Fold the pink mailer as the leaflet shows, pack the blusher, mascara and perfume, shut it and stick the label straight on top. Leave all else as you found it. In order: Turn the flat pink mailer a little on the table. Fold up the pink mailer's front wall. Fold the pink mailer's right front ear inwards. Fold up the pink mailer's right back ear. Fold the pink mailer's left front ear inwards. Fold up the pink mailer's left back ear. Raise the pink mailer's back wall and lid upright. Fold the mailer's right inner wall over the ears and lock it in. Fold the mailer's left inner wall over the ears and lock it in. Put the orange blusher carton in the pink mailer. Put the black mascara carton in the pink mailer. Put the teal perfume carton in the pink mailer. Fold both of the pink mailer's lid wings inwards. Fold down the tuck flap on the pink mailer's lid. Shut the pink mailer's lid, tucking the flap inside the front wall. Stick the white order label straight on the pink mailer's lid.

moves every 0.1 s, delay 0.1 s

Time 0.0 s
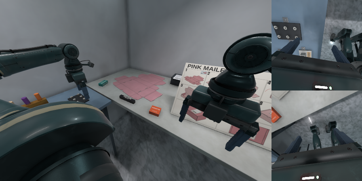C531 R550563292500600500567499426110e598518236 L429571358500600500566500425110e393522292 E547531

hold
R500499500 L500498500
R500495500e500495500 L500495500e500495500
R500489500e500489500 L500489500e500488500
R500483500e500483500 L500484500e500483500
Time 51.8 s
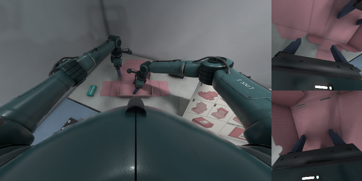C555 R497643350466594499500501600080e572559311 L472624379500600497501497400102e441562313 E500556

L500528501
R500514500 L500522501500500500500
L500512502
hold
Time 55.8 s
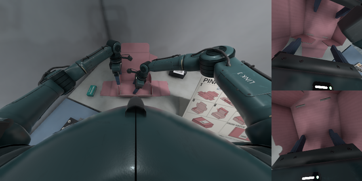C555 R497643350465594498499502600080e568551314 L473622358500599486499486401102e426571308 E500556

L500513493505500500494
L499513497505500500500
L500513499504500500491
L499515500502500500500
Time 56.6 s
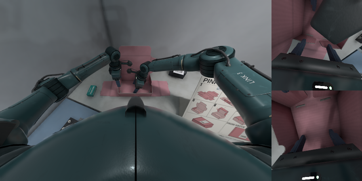C555 R497643350465594498499502600080e568552314 L473626356501600501500501400072e418575303 E500556

L499515499499500500487
L499515498
L499513499
hold
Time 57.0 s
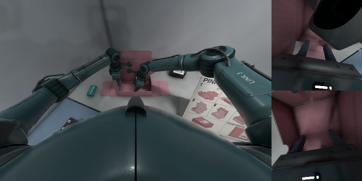C555 R497643350465594498499502600080e568552314 L473627356500600501500501400048e419576303 E500556

R501515501 L499513498498500500496
R502509501 L499514498
R503500501501500499460 L499515497
R508486502501500499460
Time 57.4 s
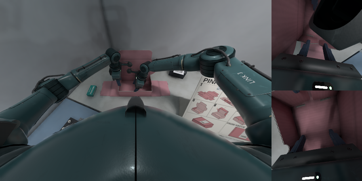C555 R497643349465594498499502600080e568551314 L473627356501600503500503400044e418576302 E500556

R512469504501501500460e517474501 L499516496
R517457505501501500460e521465500
R522456505500501500460
R532468505498503499460
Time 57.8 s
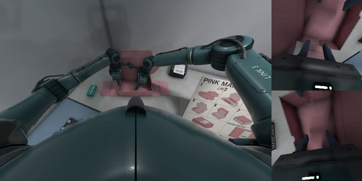C555 R502631350466594500500500600053e575542314 L473628356501600503500503400044e418576302 E500556

R542483504496508498460
R551493502494518495465e529484489
R557498502492528493500e527482488
R554500503491532492500
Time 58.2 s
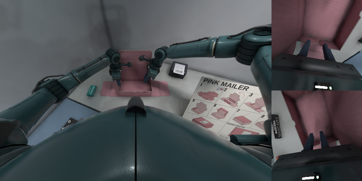C555 R519621351470595500514504599017e588534310 L473628356500600503500503400044e418576302 E500556

R552503505491534492500e520498490
R553505510492536491500e519504490
R557508513492539490500e516507491
R556509515494542490500
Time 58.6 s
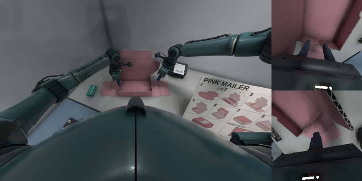C555 R542622353482598500561511579000e597531305 L473628356501600503500503400044e418576302 E500556

R553514515496542490500e507509496
R546524515498541490500e500515500 Le502502500
R537534512499539490500e493524505
R522535509500528492500e491526505
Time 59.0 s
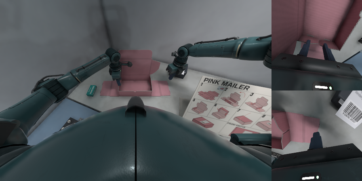C555 R565627359498600500596502529000e600535303 L473627356500600503500503400044e418575302 E500556

R510532505500516496500e490522505
R503526503e491516504
R500520502500502499500e493512502
R499514502
